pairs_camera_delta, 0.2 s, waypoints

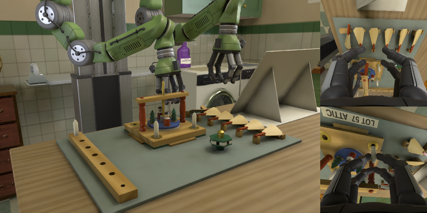R 44 -22 910, 16 98 11, 71 -19 68, 7, tips 19 -11 146, 18 12 146, -18 5 144, -18 -6 144. L 221 -97 896, -4 97 22, 54 21 -82, 38, tips 18 27 147, 18 -27 147, -18 -27 147, -18 27 147. Base. Camera 309, -1 -97 -25

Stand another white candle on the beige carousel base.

R: position x=+0 y=+1 z=-1 rotation rx=+0.1 ry=+0.0 rz=-0.4 grip=-7 thumb thumb_x=+0 thumb_y=+17 thumb_z=-8 index index_x=+0 index_y=-25 index_z=-13 middle middle_x=+0 middle_y=-19 middle_z=-10 ring ring_x=+0 ring_y=+19 ring_z=-10 | L: position x=-1 y=+0 z=+0 grip=+1 thumb thumb_x=+0 thumb_y=+0 thumb_z=+0 index index_x=+0 index_y=+0 index_z=+0 middle middle_x=+0 middle_y=+0 middle_z=+0 ring ring_x=+0 ring_y=+0 ring_z=+0 | base forward=+0 left=+0 turn_left=+0.0
